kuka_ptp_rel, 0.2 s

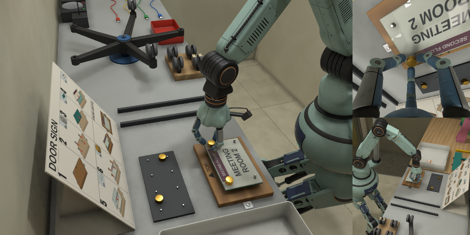R joints -36 20 110 -9 43 -18, 348 263 60, 0 -1 -100, 49 87 -1, 27, tips 0 -22 147, 19 11 147, -19 11 147. Torso joints 189. Base. Camera 330 965 724, 14 -76 -64, -98 -18 1

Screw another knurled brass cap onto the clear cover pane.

PTP_REL {A1 -0.17, A2 0.09, A3 -0.10, A4 -0.23, A5 -0.12, A6 -23.86}
